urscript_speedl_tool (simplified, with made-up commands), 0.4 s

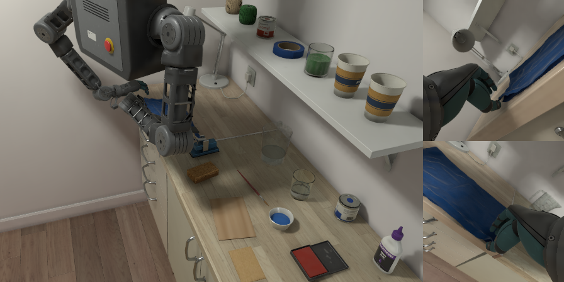R -173 930 1336, 4 100 1, 90 -4 43, 27, tips 15 26 125, 21 68 126, 4 68 125, -13 68 121. L -292 927 1698, 47 69 55, -68 68 -27, 26, tips 15 -26 125, 21 -68 126, 4 -68 126, -13 -68 122. Base. Camera 958, 3 57 82, 100 -6 0

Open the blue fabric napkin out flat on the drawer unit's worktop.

right: speedl(in_tool([-0.007, 0.020, -0.075, 0.00, 0.00, 0.00]), a=5)
right: rq_move(175)
right: set_thumb([0.000, 0.000, 0.000])
right: set_index([0.000, 0.002, 0.000])
right: set_middle([0.000, 0.004, 0.000])
right: set_ring([0.000, 0.000, 0.000])
left: speedl(in_tool([-0.066, -0.002, -0.049, -0.22, -0.01, -0.09]), a=5)
left: rq_move(166)
left: set_thumb([0.000, 0.006, 0.000])
left: set_index([0.000, -0.005, 0.000])
left: set_middle([0.000, -0.007, 0.000])
left: set_ring([0.000, -0.007, 0.000])
set_base([0.000, 0.000, 0.000])
